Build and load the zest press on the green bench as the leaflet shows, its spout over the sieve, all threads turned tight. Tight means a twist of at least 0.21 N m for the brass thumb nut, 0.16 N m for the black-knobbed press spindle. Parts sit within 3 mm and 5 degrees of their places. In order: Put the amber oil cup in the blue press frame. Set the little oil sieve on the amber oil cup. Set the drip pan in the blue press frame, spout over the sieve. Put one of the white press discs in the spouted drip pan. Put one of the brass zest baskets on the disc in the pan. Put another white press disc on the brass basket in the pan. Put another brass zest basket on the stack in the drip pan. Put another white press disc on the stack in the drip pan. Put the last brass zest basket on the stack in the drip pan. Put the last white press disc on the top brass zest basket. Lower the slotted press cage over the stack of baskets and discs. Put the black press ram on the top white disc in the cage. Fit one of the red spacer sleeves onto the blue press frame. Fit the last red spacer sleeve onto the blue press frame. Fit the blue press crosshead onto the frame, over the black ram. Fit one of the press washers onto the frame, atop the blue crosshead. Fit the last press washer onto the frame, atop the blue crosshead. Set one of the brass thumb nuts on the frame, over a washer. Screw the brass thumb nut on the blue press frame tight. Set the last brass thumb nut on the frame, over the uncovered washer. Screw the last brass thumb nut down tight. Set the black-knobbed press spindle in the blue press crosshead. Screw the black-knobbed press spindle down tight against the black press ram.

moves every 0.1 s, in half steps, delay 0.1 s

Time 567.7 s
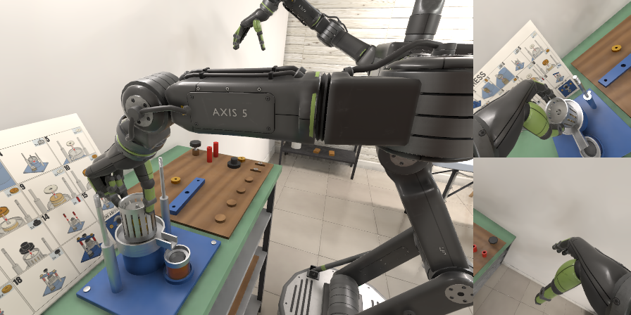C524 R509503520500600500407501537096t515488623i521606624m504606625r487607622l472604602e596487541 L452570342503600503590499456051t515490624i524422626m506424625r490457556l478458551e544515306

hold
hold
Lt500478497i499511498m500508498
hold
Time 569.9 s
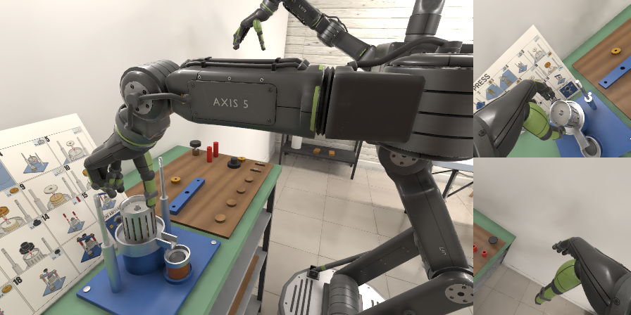C524 R510503520500600500407501537096t515488623i521606624m504606625r487607622l472604602e596487541 L452565342503600502590499456068t515495624i524412625m506412625r490460566l478461559e544514306

L508446514
L518440541499502502500t500494500i500505500m500505500
L531454569499506502500t500495500i500505500m500505500
L539482588500506500500t500495500i500505500m501505500
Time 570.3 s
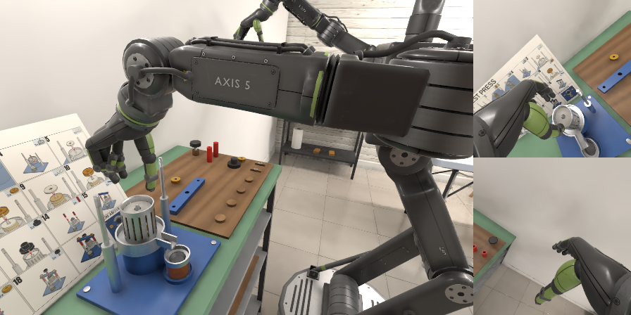C524 R510503520500600500407501537096t515488623i521606624m504606625r487607622l472604602e596487541 L455556348502600502589499455057t515489624i524417625m506417625r490460566l478461559e544513306

L540510593500506500500t500496500i500502500m500502500r500500499
L540526598500506500500t500498500i500502500m500502500r500499500
L542528599500506500500t500494500i500504500m500503500r500500499e478490517
L543528597500508500500t500501500i500501500m500501500r500500501
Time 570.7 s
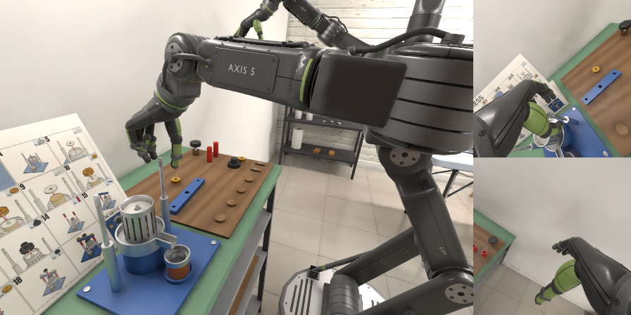C524 R510503520500600500407501537096t515488623i521606624m504606625r487607622l472604602e596487541 L463559369502600502587499451048t515485624i524421625m506421625r490460566l478461559e541512308

L543526597499508502500t500501500
L543530597500506500500
L541528596500506500500
L543528597500506500500
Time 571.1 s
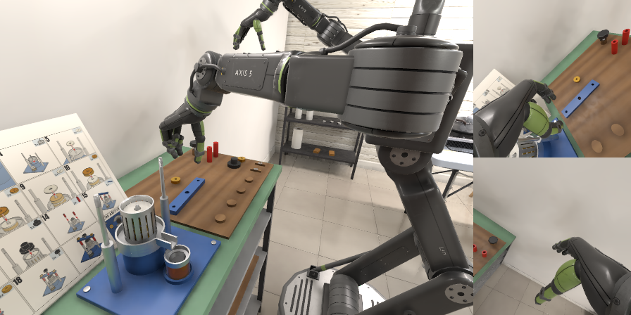C524 R510503520500600500407501537096t515488623i521606624m504606625r487607622l472604602e596487541 L470564387502600501585499447048t515484624i524422625m506422625r490460567l478461559e536511312

L543528597499506502500e451494552
L541528596499506502500e450496557
L541526596502508501500e451500564
L541528596500508500500e450506573
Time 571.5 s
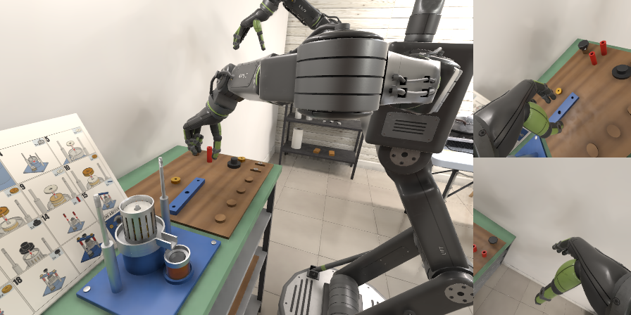C524 R510503520500600500407500537096t515488623i521606624m504606625r487607622l472604602e596487541 L479571408501600500582499443048t515485624i524422625m506422625r490460567l478461559e525510323

L542528594500506500500e452506581
L542530594500506500500e457510581
L540528593501506503500e462514584
L541526596501506503500e466518594
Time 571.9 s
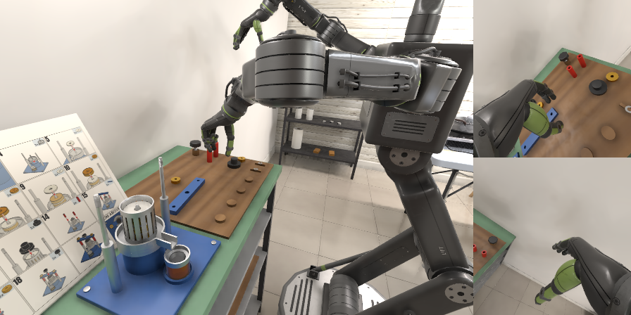C524 R510503520500600500407501537096t515488623i521606624m504606625r487607622l472604602e596487541 L488579432501600500579499438048t515485624i524422625m506422625r490460567l478461559e513512344

L540528593500506500500e472518595
L536528584500506500500
L531528569
L520526542502502501500
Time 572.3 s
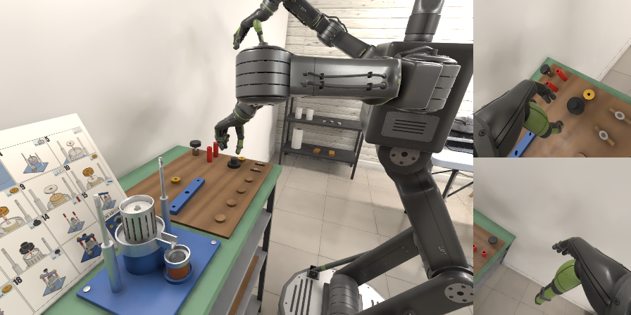C524 R510503521500600500407501537096t515488623i521606624m504606625r487607622l472604602e596487541 L496585452501600499576499435048t515485624i524422625m506422625r490460567l478461559e508517363

L510524515
L504514500
hold
hold
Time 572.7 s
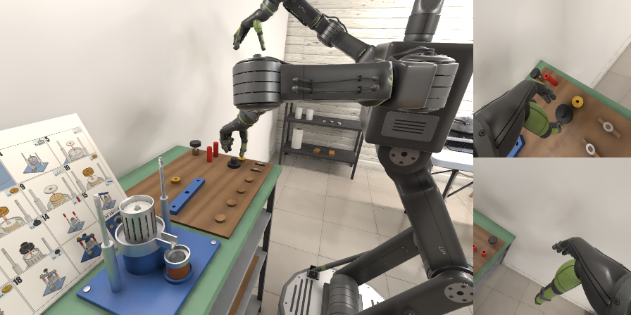C524 R510503520500600500407501537096t515488623i521606624m504606625r487607622l472604602e596487541 L498589456500600500575500434048t515485624i524422625m506422625r490460567l478461559e508520365

hold
hold
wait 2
L500500496
hold
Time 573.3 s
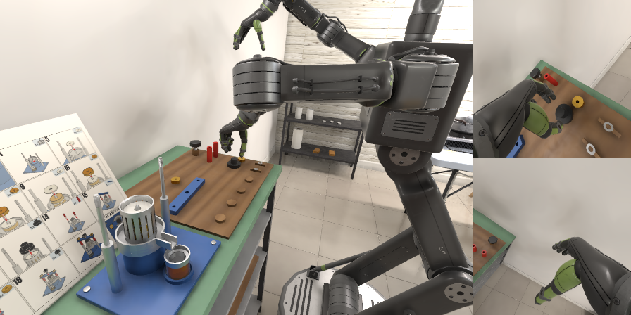C524 R510503521500600500407501537096t515488623i521606624m504606625r487607622l472604602e596487541 L498589456500600500575500434048t515485624i524422625m506422625r490460567l478461559e508520365

hold
hold
L501512498499502502500t500495500i500505500m500505500
L503526499
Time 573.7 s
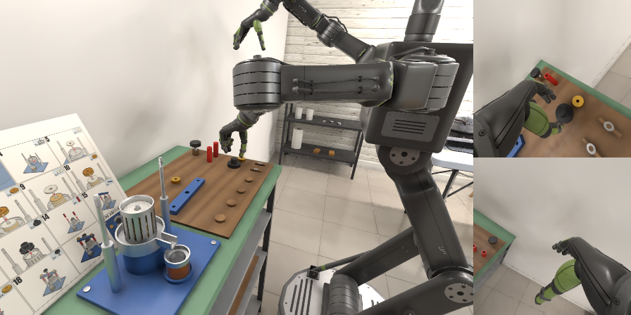C524 R510503520500600500407501537096t515488623i521606624m504606625r487607622l472604602e596487541 L497590455500600500575500434048t515484624i524422625m506422625r490460567l478461559e508520365

L503530499i500505500m500505500
L503526499t500496500i500505500m500505500
L503514499i500505500m500505500
Lt500497500i500505500m500505500
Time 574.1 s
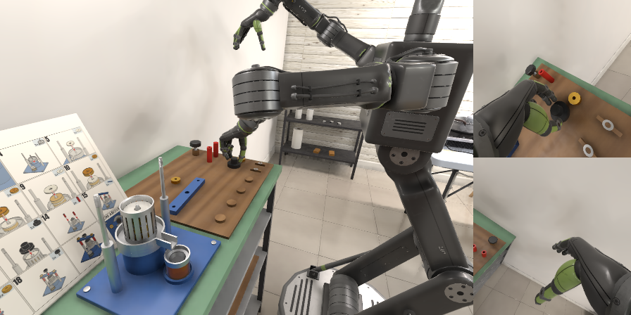C524 R510503520500600500407501537096t515488623i521606624m504606625r487607622l472604602e596487541 L498597455500600499575500434033t515478624i524430625m506430625r490460567l478461559e508524366

L501498498t500497500i500505500m500505500
Lt500496500i500505500m500505500
Lt500496500i500505500m500505500
Lt500496500i500505500m500505500
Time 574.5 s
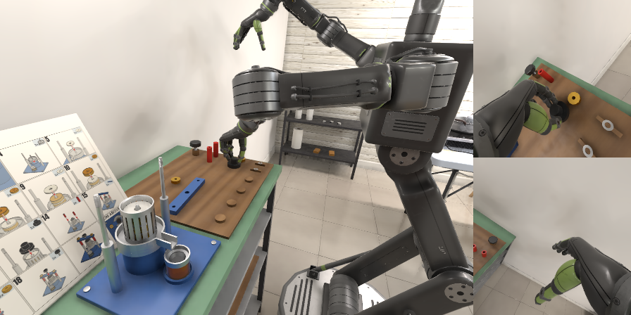C524 R510503520500600500407500537096t515488623i521606624m504606625r487607622l472604602e596487541 L498597456500600500575500434025t515475624i524435625m506435625r490460567l478461559e508524366

Lt500496500i500505500m500505500
Lt500501500i500501500m500505500
Lt500493499i499503499m500503499r500500499
Lt501485496i499506498m500505497r500500497l500500498
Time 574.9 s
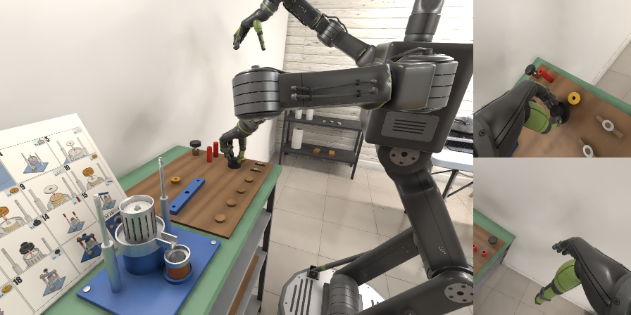C524 R510503520500600500407501537096t515488623i521606624m504606625r487607622l472604602e596487541 L498596456500600500575500434021t515475625i524438626m506440626r490460566l478461559e508524366

Lt501484496i499506498l501500497
Lr500500497
Lt501485496i498508498m500507497r500500497l501499498
Lm500508497r500500497l501500498
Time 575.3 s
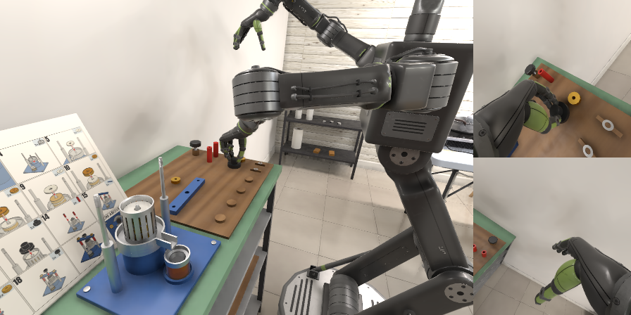C524 R510503520500600500407501537096t515488623i521606624m504606625r487607622l472604602e596487541 L498597455500600500575500434018t515472624i524438625m506439625r490460563l479460556e508524366

L502494497t501485496i499509497r500500497l500500498
L501472494t502484496i499509497r500500497l500500498e499480495
L496448486l500500498e499466486
L485438459500498500500t502483495r500499497l500499498e502456457
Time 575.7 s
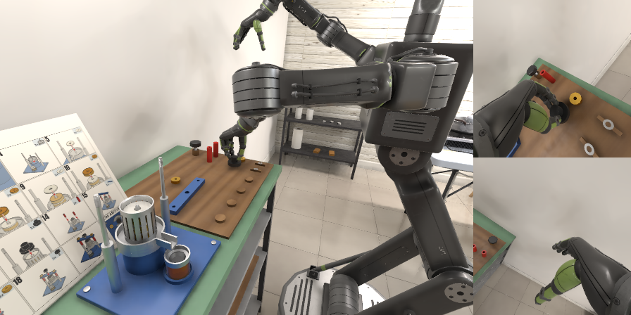C524 R510503521500600500407501536096t515488623i521606624m504606625r487607622l472604602e596487541 L497591454499600500575500434018t515472624i524439625m507439625r491460559l479460553e508520364

L473438428500494500500t502482495m499508497l500499498e510456427
L467444411500494500500t502481494i498509497m499509496e519464413
L464446407500494500500t502479494i498510497m499510496r499499499l500499499
L465450405501494498500
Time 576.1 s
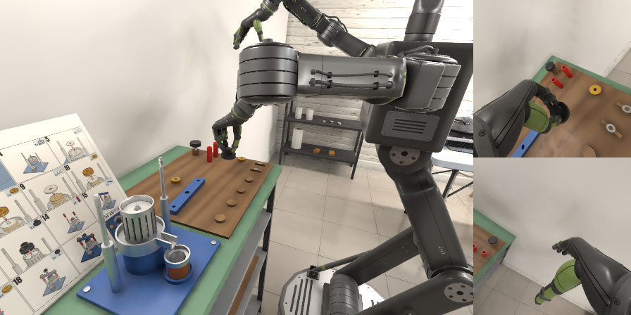C524 R510503520500600500407500536096t515488623i521606624m504606625r487607622l472604602e596487541 L490579437499600500578500437018t515472624i524439625m506440625r490459557l479459551e512512346

L466448408500494500500r499499499
L465448410500494500500r500498499
L467450411498494499500e542480432
L465450410498494499500
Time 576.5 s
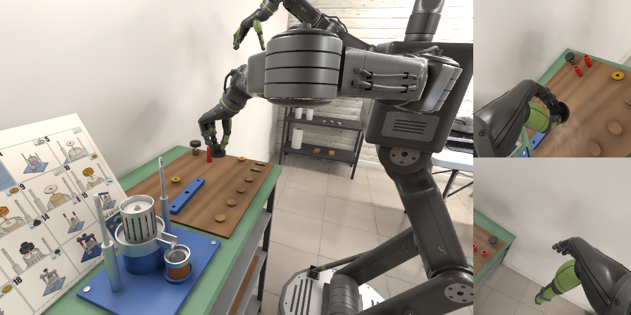C524 R510503520500600500407501537096t515488623i521606624m504606625r487607622l472604602e596487541 L483568417500600500581500441017t515472624i524439626m506439625r490457556l478458551e521508328

L465448410500494500500
L464448407500494500500
L466450408500494500500
L466450408498494499500
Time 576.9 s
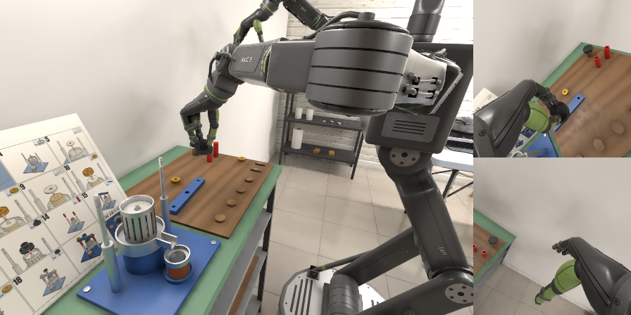C524 R510503520500600500407500537096t515488623i521606624m504606625r487607622l472604602e596487541 L475558397500600500583501445017t515472624i524439626m506439625r490457556l478458551e532508315

L467448411498494499500
L467448411499494502500
L465448410499494502500e526496480
L465448410500494500500
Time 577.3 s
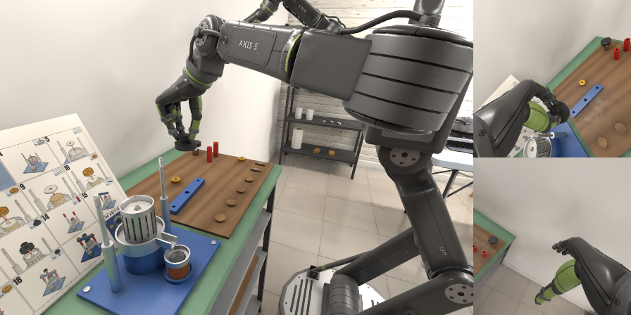C524 R510503520500600500407501537096t515488623i521606624m504606625r487607622l472604602e596487541 L467547377500600500586500448017t515472624i524439626m506439625r490457556l478458551e540509309

L467448411500494500500
L465452410498494499500
L467458411497494501500
L469478412499494502500
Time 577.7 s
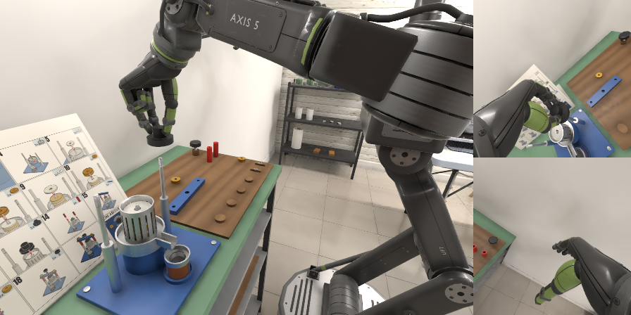C524 R510503520500600500407501537096t515488623i521606624m504606625r487607622l472604602e596487541 L459537357500600500588500452017t515472624i524439626m506439625r490457556l478458551e542509307

L470506417500494500500i498511496
L477540440
L488566465499496502500
L496576484
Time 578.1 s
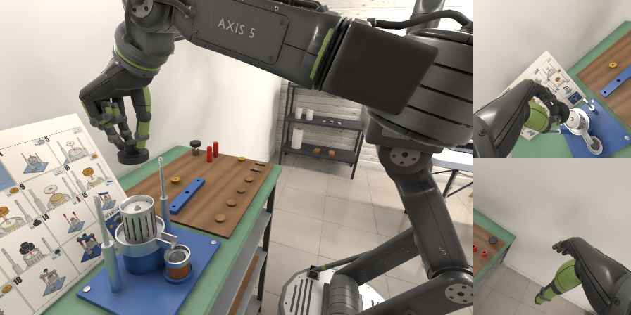C524 R509503520500600500407500537096t515488623i521606624m504606625r487607622l472604602e596487541 L453545343500600500589500455017t515472624i524439625m506439625r490457556l478458551e544511306

L500572496
L503554499
L504534500500500500500
L503516502
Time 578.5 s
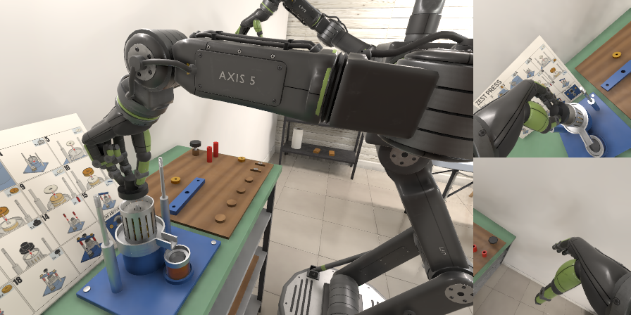C524 R510503520500600500407501537096t515488623i521606624m504606625r487607622l472604602e596487541 L453558342500600500589500455017t515472624i524439625m506439625r490457556l478458551e545514305

hold
hold
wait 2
L503496502
L504494505
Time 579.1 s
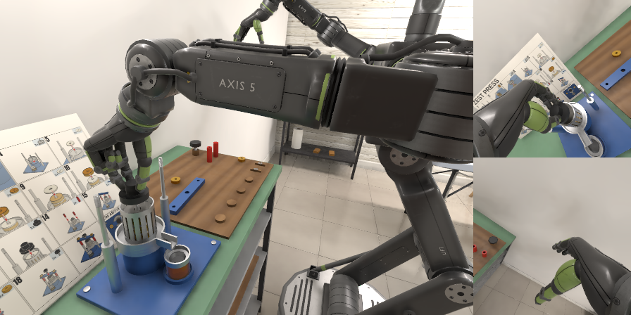C524 R510503520500600500407501537096t515488623i521606624m504606625r487607622l472604602e596487541 L453559342500600500589500455017t515472624i524439625m506439625r490457556l478458551e545514305

L504494505
hold
hold
L503506502
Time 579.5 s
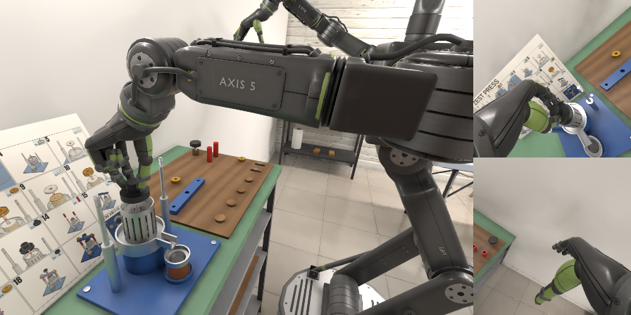C524 R510503520500600500407501537096t515488623i521606624m504606625r487607622l472604602e596487541 L453558343500600500589500455017t515472624i524439625m506439625r490457556l478458551e545514305

L502514501498500499500
L503516499t503479493i497511496
L502514501
L503512502
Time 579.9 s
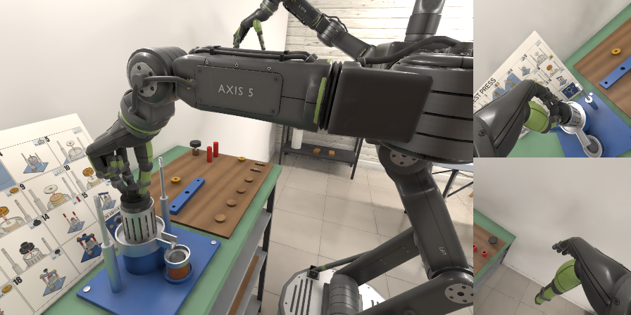C524 R509503520500600500407501537096t515488623i521606624m504606625r487607622l472604602e596487541 L453562343500600499589499455017t515472624i524439626m506439625r490457556l478458551e545514305

L503510502
L504508500
L504508500
hold
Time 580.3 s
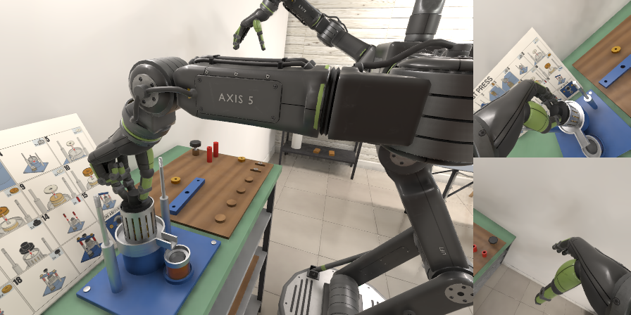C524 R510503520500600500407501537096t515488623i521606624m504606625r487607622l472604602e596487541 L453565343500600499589499455017t516472624i523438626m506439625r490457556l478458551e545515305

L502498501
hold
hold
Lt502485496i499509497m500507497
Lt500495499i500503499m500502499
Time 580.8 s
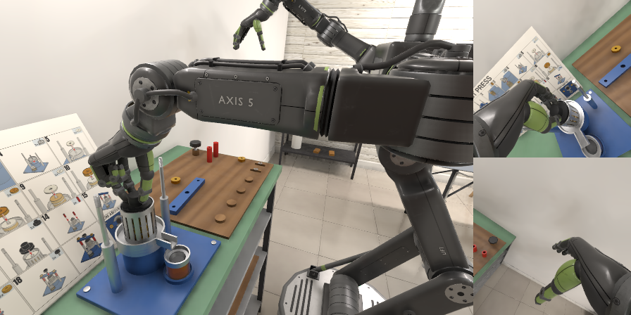C524 R510503520500600500407501537096t515488623i521606624m504606625r487607622l472604602e596487541 L453565343500600499589499455017t516472624i523438626m506440625r490457556l478458551e545515305

Lt500501500i500499500m500499500
Lt500503500i499497500m500497500
Lt500504500i499495500m500495500
Lt500508500i500489500m500488500r500502504l501502502
